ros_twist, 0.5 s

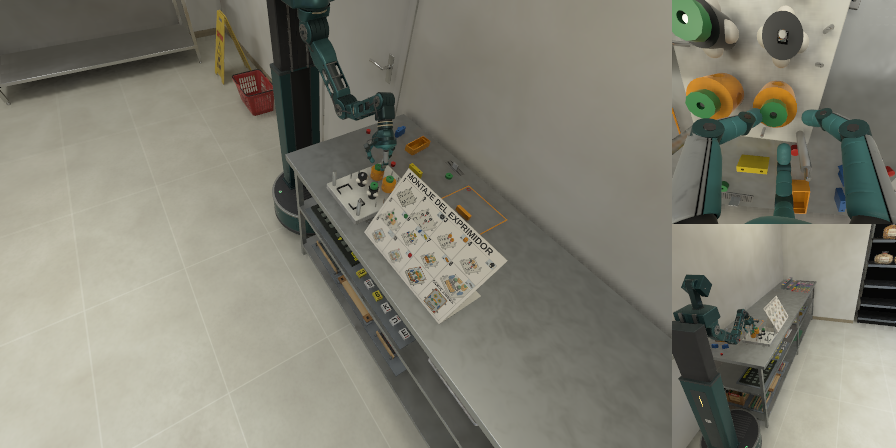R 625 -8 102, 2 1 -100, -91 42 -1, 50, tips 0 -37 154, 29 16 153, -27 15 152. Base. Camera 1376 -753 1005, -50 36 -79, 54 84 3

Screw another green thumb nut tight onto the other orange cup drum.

twist: {linear: {x: 0.080, y: -0.040, z: -0.003}, angular: {x: 0.00, y: 0.00, z: 0.00}}
gripper: {position: 0.045}
thumb: {thumb_x: 0.000, thumb_y: 0.003, thumb_z: -0.001}
index: {index_x: 0.002, index_y: -0.001, index_z: -0.001}
middle: {middle_x: 0.000, middle_y: -0.001, middle_z: 0.000}
cmd_vel: {linear: {x: 0.000, y: 0.000}, angular: {z: 0.003}}
